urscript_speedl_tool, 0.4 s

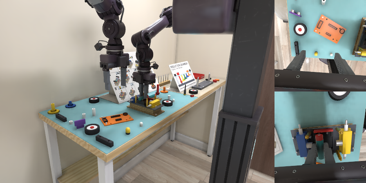R 35 290 877, 0 100 0, 76 0 -65, 17. L -83 182 686, 0 100 0, 65 0 76, 73. Base. Camera 364, 0 29 96, 100 -1 0

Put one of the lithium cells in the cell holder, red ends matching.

speedl(in_tool([-0.001, 0.000, 0.021, 0.00, 0.00, 0.00]), a=5) # right
rq_move(236) # right
speedl(in_tool([0.000, 0.000, 0.000, 0.00, 0.00, 0.00]), a=5) # left
rq_move(86) # left
set_base([0.000, 0.000, 0.000])
